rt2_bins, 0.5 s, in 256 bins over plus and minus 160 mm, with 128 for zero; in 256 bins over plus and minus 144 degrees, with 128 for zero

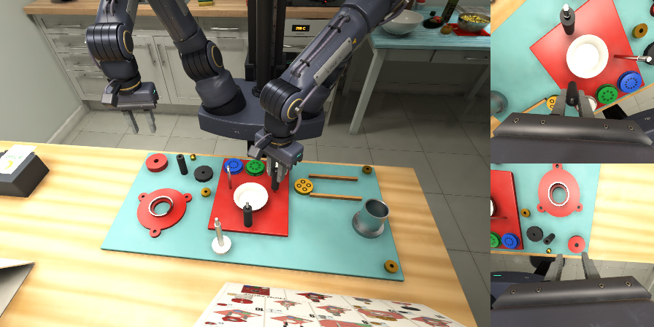R 397 -285 1044, 0 0 -100, 16 -99 0, 36. L 451 69 961, 0 1 -100, -62 -79 -1, 21. Base. Camera 912 59 1495, -67 -10 -73, -12 99 -3

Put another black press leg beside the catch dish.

0 128 128 128 128 128 128 172 128 128 116 128 128 128 172 128 128 128
